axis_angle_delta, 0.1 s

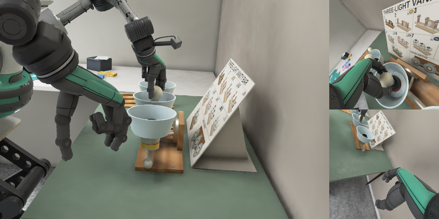R 424 -441 232, 1 -1 -100, 74 67 0, 62, tips 14 8 124, 23 85 125, 6 85 126, -10 40 66, -22 39 60. L 501 121 174, -1 0 -100, -34 -94 0, 38, tips 15 -18 125, 24 -72 125, 6 -70 126, -10 -40 66, -21 -39 59. Base. Camera 533 -945 457, 0 95 -30, 100 2 6

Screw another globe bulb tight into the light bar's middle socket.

right position: 0.0 0.0 0.0; gripper: 6.2; thumb: 0.0 0.0 0.0; index: 0.0 0.0 0.0; middle: 0.0 0.0 0.0; ring: 0.0 0.0 -0.1; little: 0.1 0.0 0.0
left position: 0.0 0.0 0.0; rotation: -0.02 0.00 -1.00 11.2; gripper: 2.0; thumb: 0.1 -1.3 -0.3; index: 0.0 0.5 -0.1; middle: 0.0 0.4 -0.2; ring: 0.0 0.0 -0.3; little: 0.0 0.0 -0.2
